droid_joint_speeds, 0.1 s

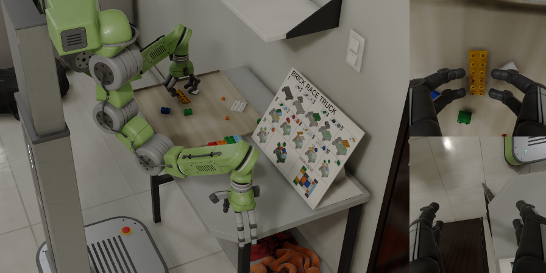R joints 55 -7 47 77 106 163 -31, 311 -529 101, 0 0 -100, 14 99 0, 126, tips 18 -74 147, 18 74 147, -18 74 147, -18 -74 147. L joints 12 -9 39 78 127 138 -61, 463 277 28, 0 0 -100, 100 6 0, 38, tips 19 27 131, 18 -26 131, -18 -27 131, -18 26 130. Torso joints 648. Base. Camera -323 -1700 1439, 32 72 -61, 91 -41 0

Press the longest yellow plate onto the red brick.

[0.00, 0.00, 0.00, 0.00, 0.00, 0.00, 0.00, 0.00, 0.000, 0.000, 0.000, 0.000, 0.000, 0.000, 0.000, 0.000, 0.000, 0.000, 0.000, 0.000, 0.00, 0.05, -0.18, -0.01, 0.17, -0.25, 0.18, 0.71, 0.000, -0.021, 0.000, 0.000, 0.011, 0.008, 0.000, 0.000, 0.000, 0.000, -0.011, 0.002, 0.000, 0.000, 0.000, 0.00]
